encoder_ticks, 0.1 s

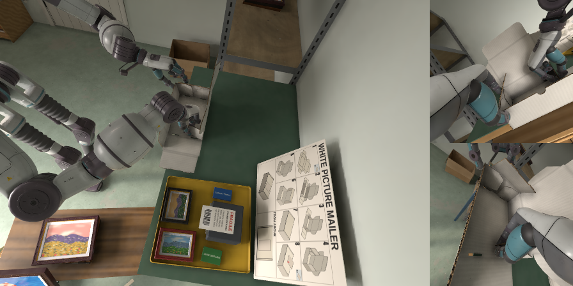R joints 69 30 -53 99 50 -69 -19, 745 -24 872, 21 -16 -96, 41 91 -6, 0, tips 21 39 153, 26 57 151, 8 57 78. L joints 34 42 -36 133 -17 -66 59, 646 165 944, 59 1 -80, -80 -2 -59, 34, tips 21 -20 153, 21 -95 155, 9 -54 93. Torso joints 480. Base. Camera 818 -557 1692, 4 51 -86, 98 13 12
2836,2390,1443,3178,2619,1267,1834,0,21,39,153,26,57,151,8,57,78,2438,2524,1643,3561,1855,1296,2717,34,21,-20,153,21,-95,155,9,-54,93,480,0,0,2048

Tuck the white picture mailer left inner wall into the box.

2824,2392,1442,3165,2623,1288,1822,0,23,55,149,27,54,150,8,56,78,2498,2524,1628,3532,1950,1279,2680,32,22,-21,153,22,-94,154,9,-55,93,478,0,0,2048
